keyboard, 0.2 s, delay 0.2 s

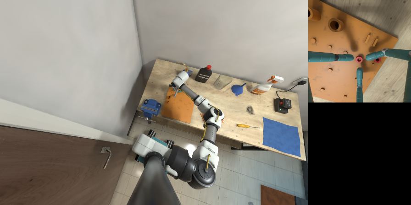R 220 1091 522, 0 100 0, 41 0 91, 32, tips 0 -22 168, 20 11 168, -19 11 168. Base. Camera 1096, 0 93 36, 100 0 0

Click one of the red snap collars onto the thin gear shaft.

> f2 w1 x5 thumb 0 -1 1 index 0 -1 1 middle -1 0 1
